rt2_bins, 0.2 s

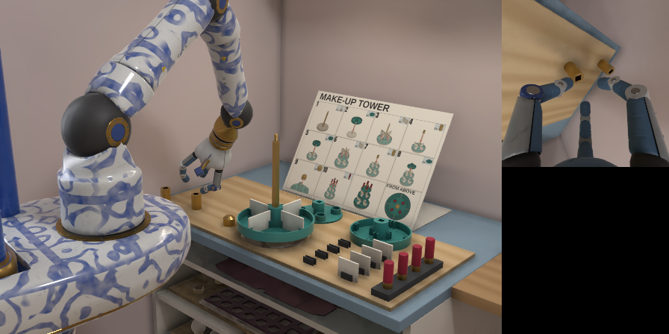R 472 340 92, -5 60 -80, -6 79 60, 43, tips 0 -30 147, 25 15 146, -26 15 146. Camera -367 -973 626, 58 76 -31, 79 -61 0

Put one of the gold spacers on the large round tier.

0 128 129 125 129 128 127 178 128 128 128 128 128 128 128 128 128
